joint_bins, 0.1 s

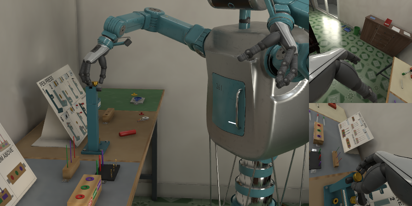R joints -39 113 53 113 85 -55 35, 522 -315 283, 0 0 -100, 98 21 0, 35, tips 15 22 124, 24 71 125, 6 72 125. L joints 49 100 9 143 -93 116 -12, 347 427 442, 78 -1 -62, 25 -91 33, 96, tips 15 12 123, 21 -106 124, 4 -106 125. Torso joints 262. Base. Camera 1010 1256 628, -41 -88 -25, -91 42 0

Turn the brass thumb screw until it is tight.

119 128 136 114 159 128 73 92 128 128 128 128 128 128 128 128 128 129 128 128 128 128 128 128 255 128 128 128 128 128 128 128 128 128 128 128 128 128
